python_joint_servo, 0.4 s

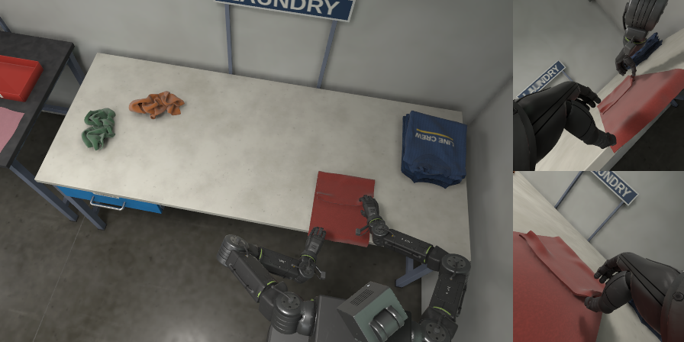R joints 68 31 -106 88 -10 -44 103, 624 -74 864, 45 12 -88, 86 22 47, 35, tips 13 15 104, 18 64 105, 3 63 105, -11 65 103, -23 66 92. L joints 59 49 -115 128 -35 -73 107, 431 98 887, 55 -15 -82, -79 22 -57, 60, tips 12 -3 105, 18 -75 105, 3 -76 105, -11 -76 102, -23 -77 91. Torso joints 764. Base. Camera -99 302 2467, 45 6 -89, 18 -98 2
right.servo_j([1.194, 0.548, -1.842, 1.534, -0.174, -0.766, 1.798])
right.gripper.move(0.035)
right.move_thumb(0.013, 0.015, 0.104)
right.move_index(0.018, 0.064, 0.105)
right.move_middle(0.003, 0.063, 0.105)
right.move_ring(-0.011, 0.065, 0.103)
right.move_little(-0.023, 0.066, 0.092)
left.servo_j([1.036, 0.850, -2.006, 2.235, -0.617, -1.276, 1.863])
left.gripper.move(0.060)
left.move_thumb(0.012, -0.003, 0.105)
left.move_index(0.018, -0.075, 0.105)
left.move_middle(0.003, -0.076, 0.105)
left.move_ring(-0.011, -0.076, 0.102)
left.move_little(-0.023, -0.077, 0.091)
torso.move(0.764)
base.move(0.000, 0.000, 0.000)

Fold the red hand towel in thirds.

right.servo_j([1.096, 0.535, -1.780, 1.398, -0.418, -0.639, 1.923])
right.gripper.move(0.036)
right.move_thumb(0.012, 0.015, 0.104)
right.move_index(0.018, 0.064, 0.106)
right.move_middle(0.003, 0.064, 0.105)
right.move_ring(-0.011, 0.064, 0.103)
